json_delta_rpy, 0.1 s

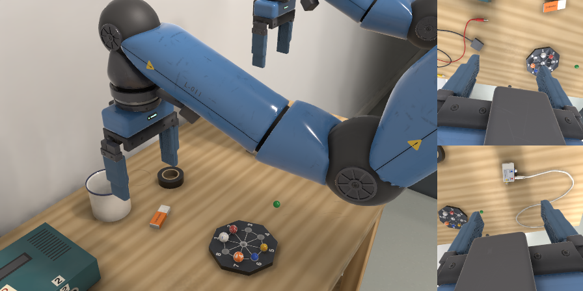R 619 -157 1094, 0 0 -100, 0 -100 0, 94. L 568 290 1054, 0 0 -100, 0 -100 0, 94. Camera 172 638 1447, 50 -67 -55, -80 -60 1

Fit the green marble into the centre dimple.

{"right": {"position": {"x": 0.3, "y": 0.3, "z": -0.4}}, "left": {"position": {"x": 0.1, "y": 0.3, "z": -0.4}, "grip": 0.94}}
